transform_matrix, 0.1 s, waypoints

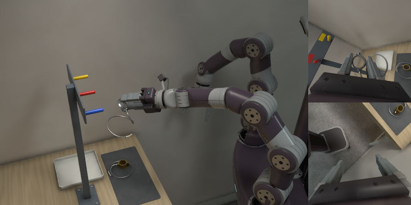R 308 -284 181, 16 24 -96, 98 -15 13, 94. L 575 -52 397, 94 -20 -27, -33 -33 -89, 40. Base. Camera 380 1029 1154, 7 -82 -57, -100 -9 0
right matrix: 0.109 0.981 0.161 0.308 0.958 -0.147 0.245 -0.284 0.264 0.127 -0.956 0.181; gripper: 0.094
left matrix: -0.087 -0.327 0.941 0.575 -0.923 -0.328 -0.199 -0.052 0.374 -0.886 -0.273 0.397; gripper: 0.040
base: 0.000 0.000 0.000

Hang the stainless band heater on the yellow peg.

right matrix: 0.109 0.981 0.162 0.309 0.959 -0.147 0.244 -0.284 0.263 0.129 -0.956 0.181
left matrix: -0.192 -0.057 0.980 0.609 -0.944 -0.262 -0.200 -0.089 0.268 -0.963 -0.004 0.477; gripper: 0.030
